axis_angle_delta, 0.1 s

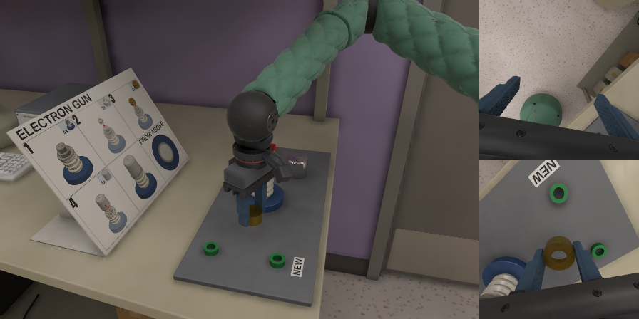R 567 -402 87, 0 0 -100, 71 71 0, 41. L 903 -25 314, 0 0 -100, 0 -100 0, 110. Camera 647 201 557, -8 -87 -49, -99 10 -2

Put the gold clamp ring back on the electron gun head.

right position: 0.0 0.0 1.0; rotation: 0.03 0.03 1.00 2.0; gripper: 3.1
left position: 0.0 0.0 0.0; rotation: -0.81 -0.59 0.00 0.1
